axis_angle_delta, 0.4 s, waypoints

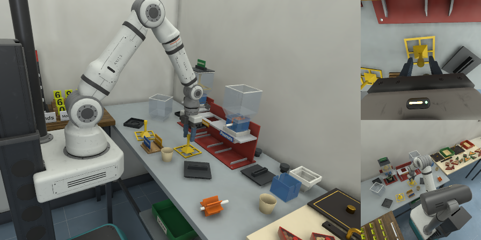R 512 -44 79, 0 0 -100, 0 -100 0, 42. Base. Camera -147 -845 585, 56 74 -38, 82 -57 7

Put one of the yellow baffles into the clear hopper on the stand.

position: 0.0 0.0 0.1; gripper: 0.2
